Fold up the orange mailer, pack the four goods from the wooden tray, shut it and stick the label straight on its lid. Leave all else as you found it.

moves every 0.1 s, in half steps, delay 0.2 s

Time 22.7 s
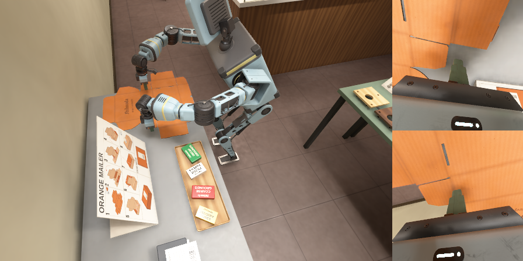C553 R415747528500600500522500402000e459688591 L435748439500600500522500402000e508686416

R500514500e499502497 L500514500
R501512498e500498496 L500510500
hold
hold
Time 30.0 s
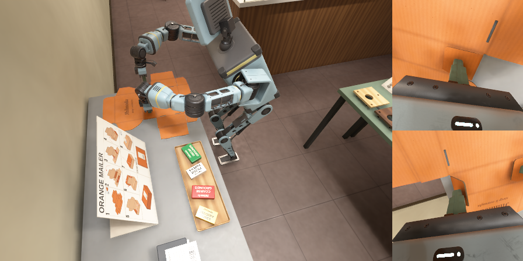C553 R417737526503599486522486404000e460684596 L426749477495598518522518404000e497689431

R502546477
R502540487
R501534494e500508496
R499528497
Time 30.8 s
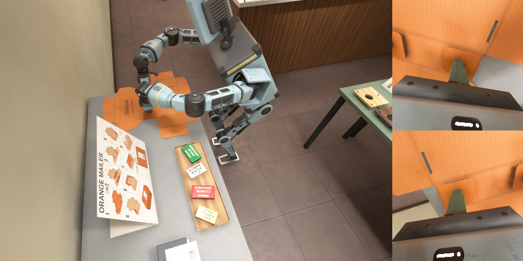C553 R418749518503599483522483404000e459690591 L426749477495598517522518404000e497689431

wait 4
R496500503 L501498498
R495478506 L502476492
R491450522 L504448478
R492432539502500501500 L509432462498500499500
R488444556508500502500 L514442444492500498500
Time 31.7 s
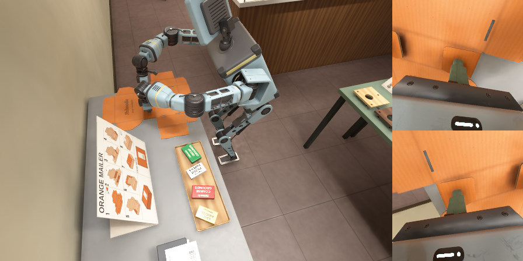C553 R418748519504599484522483404000e459690592 L426748476496598517522518404000e497688431

R489462568512500503500e507468537 L521464434488500497500e521468475
R511486572512500503500e510474558 L541486438488500497500
R542498569510500503500e511484572 L567500455490500497500
R567506564508500502500e515490579 L590508470492500498500
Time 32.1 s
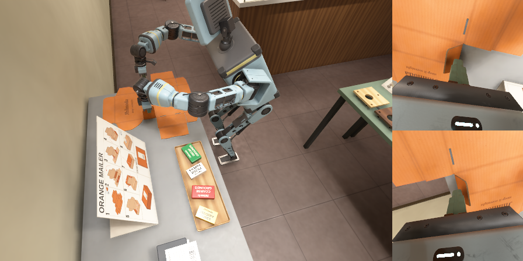C553 R416736530502599488522488403000e460683599 L429736465497599513522513403000e501681426

R582510560504500500500e520490581 L601510485495500497500
R588514556505500498500e523494576 L603514490496500498500
R591514555e528496576 L605512491496500498500
R592514554504500500500 L605512489496500498500
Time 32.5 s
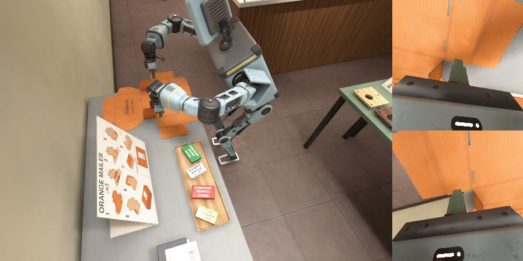C553 R428737544500600494522494403000e464680616 L447737458498600507522507403000e513678413

R589512555504500500500 L603514490496500498500
R589510555504500500500 L603514490496500498500
R589514555 L605514489495500496500e566504461
R586516551503500499500 L601514489
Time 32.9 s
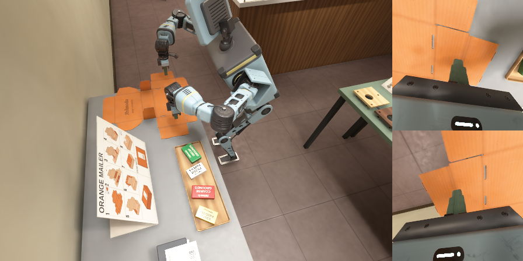C553 R450740558500600498522498403000e470680631 L472740456498600503522504403000e527679402

R577520547505500498500e529508545 L588520492496500498500
R550532531e517510528 L558532495
R521538512e504514511 L523538498
R504528502e497512501 L503528499
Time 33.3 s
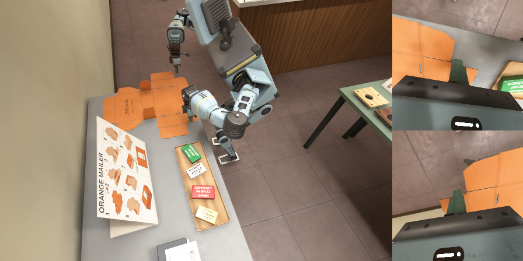C553 R467744568499600500523500403000e477682643 L492744453499600500522501403000e540681394

Re498502499
hold
L499498502
hold
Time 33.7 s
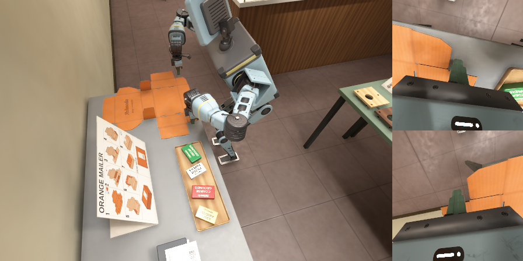C553 R468749569500600501522501403000e477684644 L493749453500600500522500403000e541684393

hold
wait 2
L498502499
hold
L500500500
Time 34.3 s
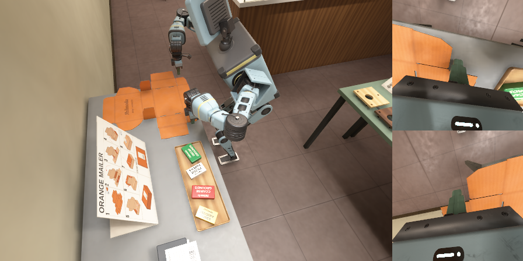C553 R468749569500600501522501403000e477683644 L493749453500600500522500403000e541684393

hold
L502504501
L503510499
L503516499
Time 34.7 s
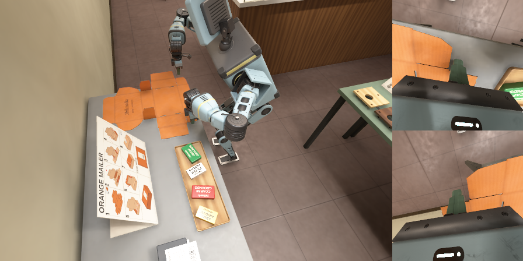C553 R468749569500600501522501403000e477683644 L493749453500600500522500403000e541684393

L503518499
L502514501
hold
hold
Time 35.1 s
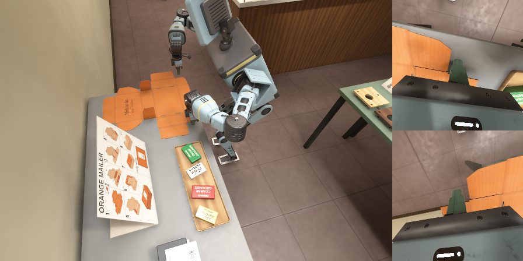C553 R468749569500600501522501403000e477683644 L494752453500600500522500403000e541685393

R501502494
R501506489497500501500
R500510491
R499514497
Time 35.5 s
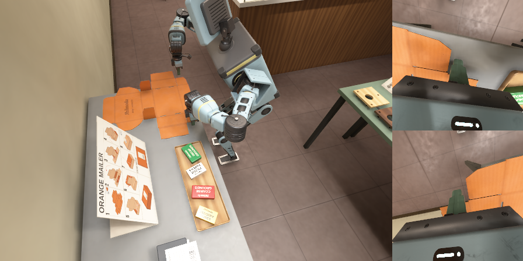C553 R468749568500600501522501403000e477683644 L494752453500600500522500403000e541685393

R500516500
R500514500
R501508494 L500504509
R503504488 L498504519
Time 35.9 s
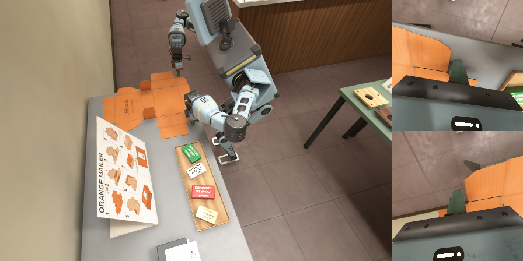C553 R468752567499600500522500403000e476685643 L494752453500600500522500403000e541685393

R503502486 L495504524
R502500487 L495502524
L496496518
L496488513e493486505
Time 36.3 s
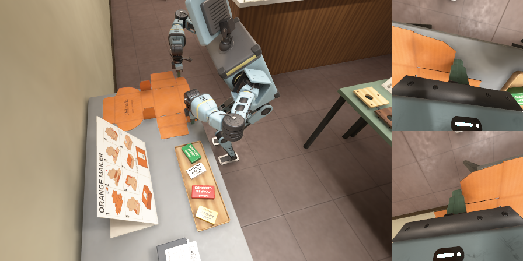C553 R469753565499600500523500403000e475685641 L493752456500600500523500403000e538685394

R502498492498498499500 L497478512502500501500
L497470514
L496464518
L493460523
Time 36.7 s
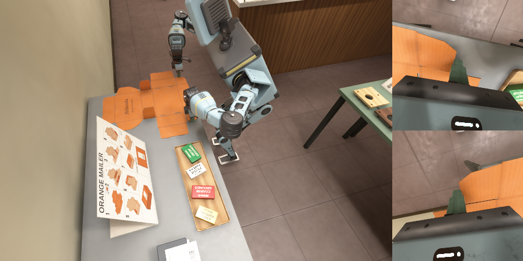C553 R469753565499600501523501403000e474685640 L493749457500600498523498403000e536682395

L491460531508502502500
L489462541512500503500
R502500492 L486470551512500503500
L485482557513502502500
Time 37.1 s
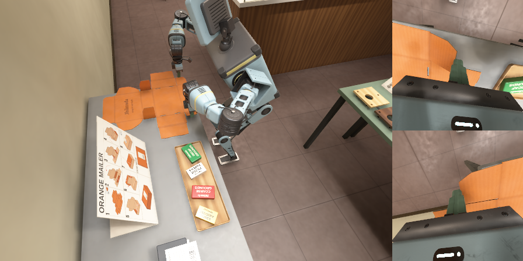C553 R469753565499600501523502403000e474685640 L492740461500600500523500403000e535679397

L484496565514502503500e464488523
L484498561513500504500
L486504560513500504500
L487516558512500503500
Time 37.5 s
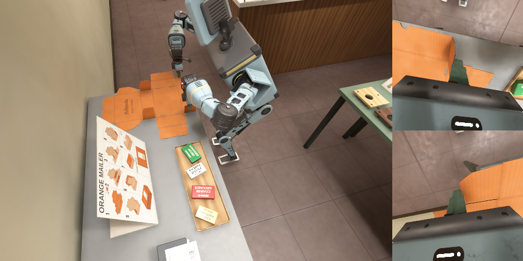C553 R469753564500600500523500403000e474685640 L489736473499600508522508403000e529675401

L488528552510500503500
L490538544
L493542532504500502500e471512519
L497540521
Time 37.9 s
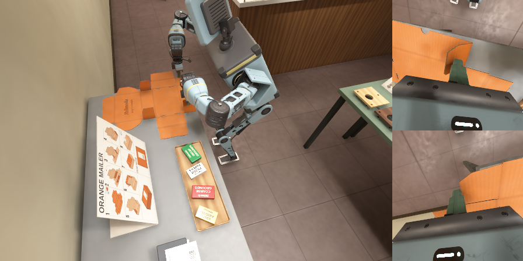C553 R469753564500600500523500403000e474685640 L487740485496599516522516404000e522677406

L499536511
L500532504
L499526502
L500522500
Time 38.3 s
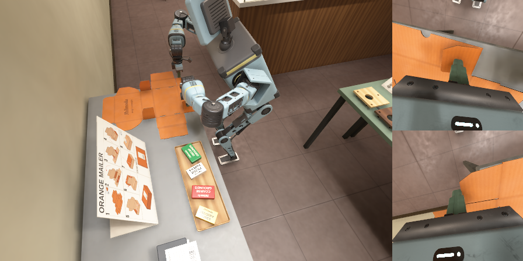C553 R469753564500600500523500403000e474685640 L486748489496599517522517404000e516680409

hold
L500520500
hold
hold
R499500493
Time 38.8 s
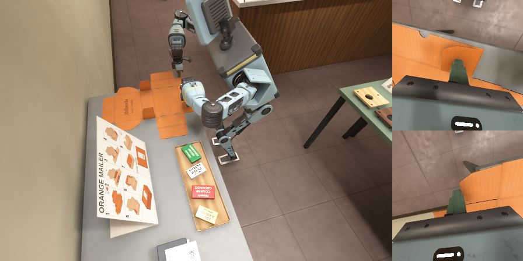C553 R469753564500600500523500403000e474685640 L486750489495598517522518404000e516681409

R501498489
R501494489
R501486489498500499500 L500518500501500498500
R501480489
R500474487
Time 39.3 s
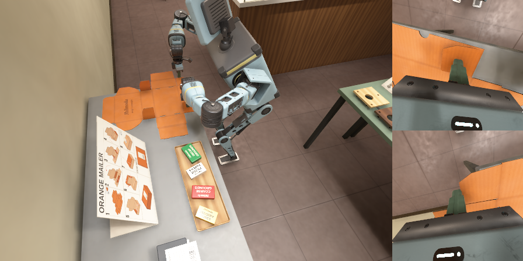C553 R469752564500600501523501403000e473684639 L486750489495599517522517404000e516681409

R502468483
R502460479
R503458470494500499500
R505458462492500498500
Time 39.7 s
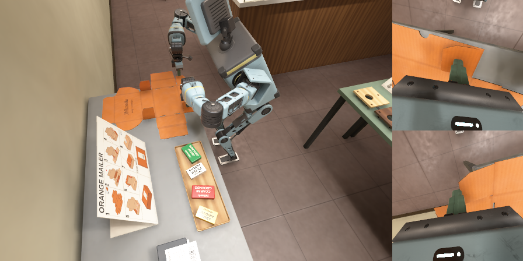C553 R469748563500600501522501403000e474682638 L486750489496598517522517404000e516681409

R508466453490500497500e492476476
R509474444490498497500
R512486439488498497500 L500520500
R512492439488500497500
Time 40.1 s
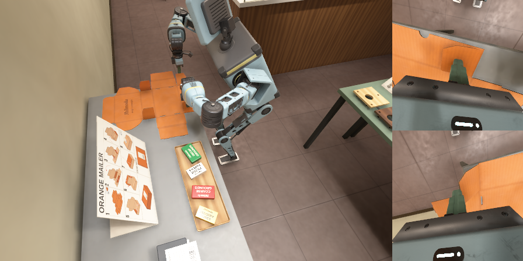C553 R471737557501600497522497402000e473677635 L486750489495598517522517404000e516681409

R513502437487500498500
R514512435487500498500
R512528444488500497500e482512460
R509538453492500498500e483514467
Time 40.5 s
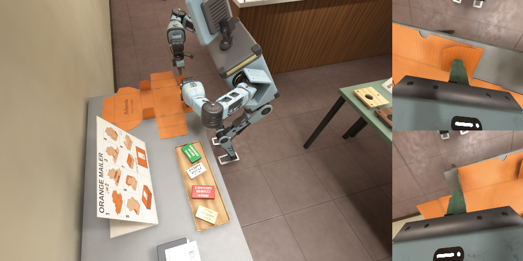C553 R474735544502599489523489403000e468676626 L486750489495598517522518404000e516681409

R506544465496500498500e484518470
R502542477498500499500e487520476
R502540487e491520487
R501534494e495514488
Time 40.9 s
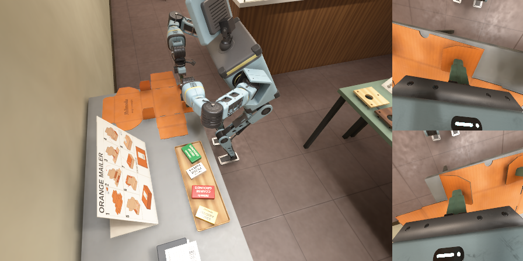C553 R476741534504599484522483404000e465679618 L486750489495598517522518404000e516681409

R499528497
R498522499
R497516501
hold
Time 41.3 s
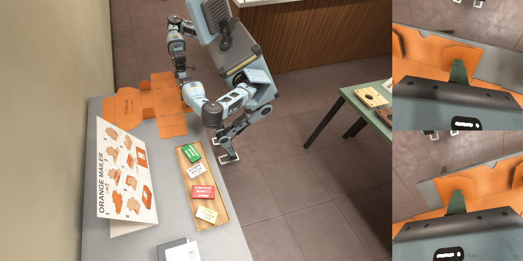C553 R477750531504599483522483404000e463682616 L486750489495598517522518404000e516681409

hold
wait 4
R496496503 L499500497
R496476507 L501480494e507484499
R493450519 L502452481498500499500e522468491
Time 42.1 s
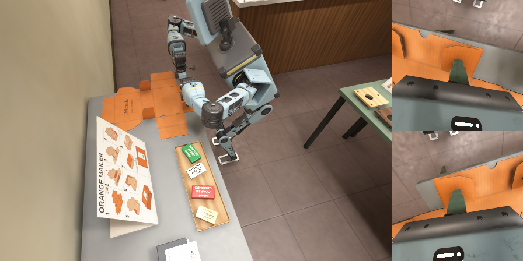C553 R477750531503598483522482404000e463683616 L486750489495598517522518404000e516681409

R493436532502500501500 L509436469
R489444550506500501500 L513444451494500499500
R484460559511500501500 L515460438488500497500
R485478557513500502500 L513478442488500497500
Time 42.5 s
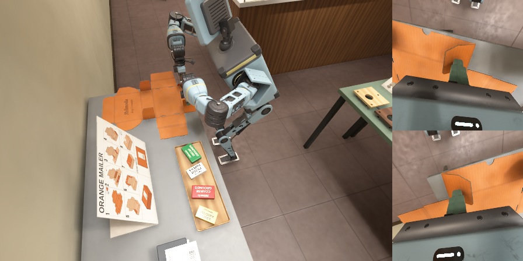C553 R475739537503599484522484404000e465678621 L487740484496599516522517404000e520677407

R486490547510498503500 L510490452492502498520
R472502520503486504500e506502514 L508498470499512506500
R456508499498474504500e498506499 L504500487506522514500
R444510486497468505500 L502500492512528517500
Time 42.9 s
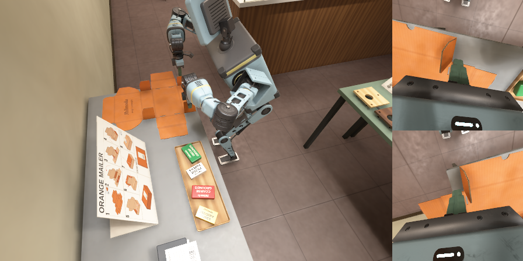C553 R472735548502600491524491403000e470676629 L490735472497600509521510403006e529675401

R439508484495464506500 L504500493512530517500
R441508480495462506500 L504500493511532519500
R443510479495462506540 L503498495513532520500
R455508474495462506540 L503498495513530520500e551518478
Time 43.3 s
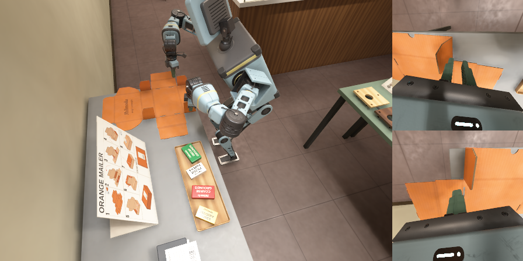C553 R461736545501599489544490411000e469679628 L490735471489598517501518402020e537680396

R468506465495462506540 L503500495513530520500
R483506456495462506532 L503500495511530519500
R494508453495462506500e486500460 L502500496511532519540
R500506449496462507500e486502460 L503500499511532519540
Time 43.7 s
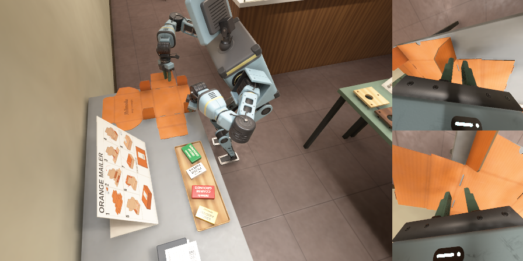C553 R452738540501599486568489428032e466682623 L491735469480593530475525406020e548684391

R501504447495464506500e487504458 L503500499511530519540
R504504446495464506500 L500502500510530520540
R504504446495462506500 L499502502510532520540
R504504446495462506500 L501500503510532520540
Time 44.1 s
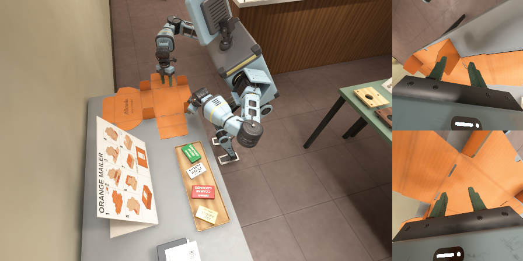C553 R451739529501599483586491450050e463683614 L491735469475587542451526417051e557689388

R504504446496464505500 L501500503508532520500
R504506446496462505500 L500502504508532520500
R504506446495462506500 L497502505508530520500
R504504446495462506500e496506454 L497502505508530520500
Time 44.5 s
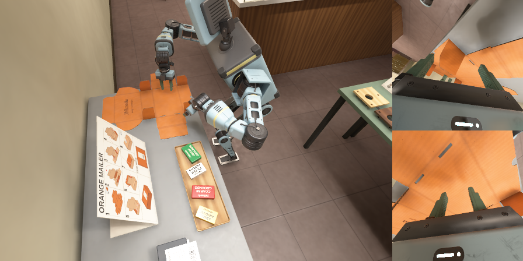C553 R452740516502598480598493480050e460685605 L491735469474579555427521435106e563693387

R504506446495464506500e498506454 L498504508508532520500
R503510444495464506500e499510448 L499506511510532520500
R502516441496466505500e499518446 L497510516510532520500
R499526444496478503500e501520447 L492520530508528520500
